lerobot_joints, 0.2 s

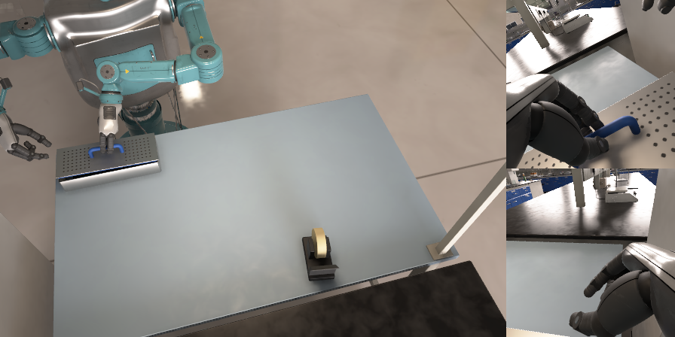R joints 99 96 -77 132 84 -42 73, 478 -290 1021, 20 68 -71, 96 -28 0, 14, tips 15 27 125, 15 67 125, 7 44 74. L joints 99 0 -91 111 38 -86 111, 450 -148 924, 10 -34 -94, -98 10 -14, 6, tips 15 -34 124, 22 -55 126, 4 -54 126. Torso joints 209. Base. Camera 1350 -39 1935, -53 22 -82, 39 92 -1
{"right_j1.pos": 98.7, "right_j2.pos": 95.8, "right_j3.pos": -77.1, "right_j4.pos": 131.7, "right_j5.pos": 84.5, "right_j6.pos": -41.7, "right_j7.pos": 73.4, "right_grip.pos": 14, "right_thumb_x.pos": 15.1, "right_thumb_y.pos": 26.6, "right_thumb_z.pos": 124.5, "right_index_x.pos": 15.0, "right_index_y.pos": 66.9, "right_index_z.pos": 125.1, "right_middle_x.pos": 6.5, "right_middle_y.pos": 43.7, "right_middle_z.pos": 73.9, "left_j1.pos": 98.8, "left_j2.pos": 0.2, "left_j3.pos": -90.8, "left_j4.pos": 110.5, "left_j5.pos": 37.8, "left_j6.pos": -86.1, "left_j7.pos": 111.3, "left_grip.pos": 6, "left_thumb_x.pos": 15.3, "left_thumb_y.pos": -34.2, "left_thumb_z.pos": 124.2, "left_index_x.pos": 21.6, "left_index_y.pos": -55.0, "left_index_z.pos": 125.5, "left_middle_x.pos": 4.1, "left_middle_y.pos": -54.4, "left_middle_z.pos": 125.6, "t1.pos": 209.0, "forward.pos": 0.0, "left.pos": 0.0, "turn_left.pos": 0.0}

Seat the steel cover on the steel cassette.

{"right_j1.pos": 98.7, "right_j2.pos": 95.8, "right_j3.pos": -77.1, "right_j4.pos": 131.7, "right_j5.pos": 84.4, "right_j6.pos": -41.7, "right_j7.pos": 73.5, "right_grip.pos": 14, "right_thumb_x.pos": 14.8, "right_thumb_y.pos": 25.9, "right_thumb_z.pos": 124.6, "right_index_x.pos": 14.8, "right_index_y.pos": 66.5, "right_index_z.pos": 125.1, "right_middle_x.pos": 6.5, "right_middle_y.pos": 43.8, "right_middle_z.pos": 73.5, "left_j1.pos": 98.9, "left_j2.pos": -0.5, "left_j3.pos": -91.0, "left_j4.pos": 109.8, "left_j5.pos": 38.4, "left_j6.pos": -87.1, "left_j7.pos": 111.0, "left_grip.pos": 0, "left_thumb_x.pos": 18.0, "left_thumb_y.pos": -50.9, "left_thumb_z.pos": 118.3, "left_index_x.pos": 20.4, "left_index_y.pos": -43.5, "left_index_z.pos": 121.0, "left_middle_x.pos": 3.9, "left_middle_y.pos": -49.3, "left_middle_z.pos": 122.9, "t1.pos": 209.1, "forward.pos": 0.0, "left.pos": 0.0, "turn_left.pos": 0.0}
